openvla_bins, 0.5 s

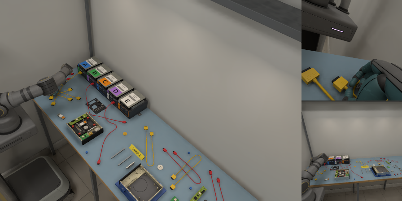R -667 -32 1606, -9 89 45, -99 -1 -17, 1, tips 15 29 90, 15 48 91, 5 36 62. Base. Camera 1203, 10 -69 -72

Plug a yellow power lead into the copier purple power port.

128 129 128 128 128 128 0 128 128 129 128 131 130 128 128 129 128 128 128
